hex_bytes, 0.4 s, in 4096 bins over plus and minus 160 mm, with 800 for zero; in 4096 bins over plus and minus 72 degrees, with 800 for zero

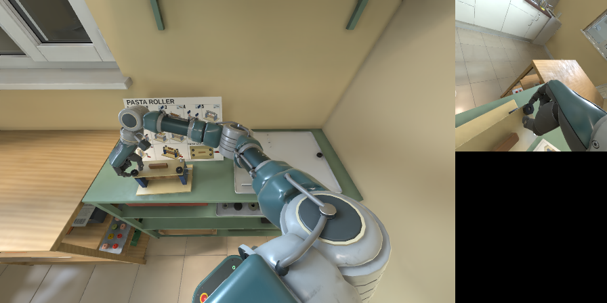R -356 495 313, 2 100 2, -79 2 -61, 16, tips 15 26 124, 15 69 125, 7 45 64, -10 42 56, -22 41 51. Base. Head -39 50. Camera 618, 0 77 64, 100 0 0

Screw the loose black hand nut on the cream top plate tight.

7E58007E57F77F739DDB280F82680D7FE81E80F7F37F088D8027E38818087E6874800800800800800
